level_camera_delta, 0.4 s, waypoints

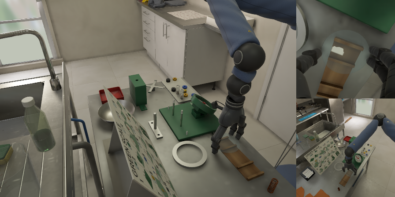R 292 629 622, 1 100 0, 79 0 62, 106, tips 0 -66 177, 15 62 177, -15 62 178. Base. Camera 650, -2 55 83, 100 3 0

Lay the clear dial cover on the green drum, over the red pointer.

R500495500500500500483t500510501i500491500m500490501 B500500500
